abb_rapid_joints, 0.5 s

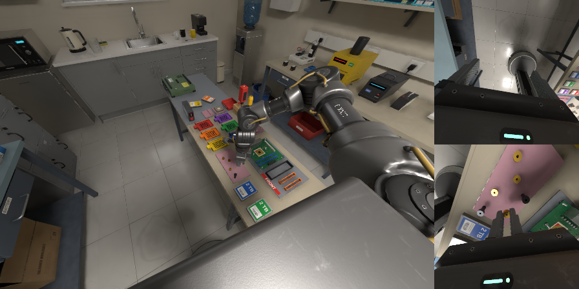R joints 89 39 -123 107 -58 -10 -78, 459 -296 64, 0 0 -100, 81 -59 0, 14. L joints -30 139 34 103 -72 38 136, 477 416 437, 0 0 -100, 0 -100 0, 110. Torso joints 873. Base. Camera 121 -30 705, 59 -25 -77, -39 -92 0
T_ROB_R: MoveAbsJ [88.9,38.7,-122.8,106.9,-57.9,-10.2,-78.3], vmax, fine, tool0;
T_ROB_R: g_MoveTo 14.3;
T_ROB_L: MoveAbsJ [-29.9,139.0,34.0,102.8,-72.4,38.1,136.1], vmax, fine, tool0;
T_ROB_L: g_MoveTo 110.0;
Set_torso [873.2];
Set_base [0.0,0.0,0.0];

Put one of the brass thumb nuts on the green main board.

T_ROB_R: MoveAbsJ [92.2,41.5,-123.9,93.2,-57.5,-0.1,-119.0], vmax, fine, tool0;
T_ROB_R: g_MoveTo 9.5;
T_ROB_L: MoveAbsJ [-30.2,138.7,34.0,103.2,-72.1,37.7,136.4], vmax, fine, tool0;
Set_torso [876.7];
Set_base [-0.2,0.0,0.0];
